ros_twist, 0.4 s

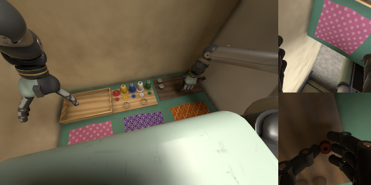R 441 -444 877, 1 0 -100, -97 23 -1, 16, tips 0 -16 144, 23 13 145, 0 18 147, -23 13 145. L 314 287 1148, -31 29 -91, 25 -89 -37, 126, tips 0 76 145, 23 -74 147, 0 -74 147, -23 -74 147. Base. Head -12 60. Camera 117 -15 1490, 49 -10 -87, -21 -98 0

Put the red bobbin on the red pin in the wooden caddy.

right_twist: {linear: {x: -0.004, y: 0.180, z: 0.006}, angular: {x: 0.00, y: 0.00, z: 0.33}}
right_gripper: {position: 0.002}
right_thumb: {thumb_x: 0.000, thumb_y: 0.000, thumb_z: 0.000}
right_index: {index_x: 0.000, index_y: 0.000, index_z: 0.000}
right_middle: {middle_x: 0.000, middle_y: 0.000, middle_z: 0.000}
right_ring: {ring_x: 0.000, ring_y: 0.000, ring_z: 0.000}
left_twist: {linear: {x: 0.000, y: 0.000, z: 0.000}, angular: {x: 0.00, y: 0.00, z: 0.00}}
left_gripper: {position: 0.126}
left_thumb: {thumb_x: 0.000, thumb_y: 0.000, thumb_z: 0.000}
left_index: {index_x: 0.000, index_y: 0.000, index_z: 0.000}
left_middle: {middle_x: 0.000, middle_y: 0.000, middle_z: 0.000}
left_ring: {ring_x: 0.000, ring_y: 0.000, ring_z: 0.000}
cmd_vel: {linear: {x: 0.000, y: 0.000}, angular: {z: 0.000}}
head: {pan: 0.00, tilt: 0.00}
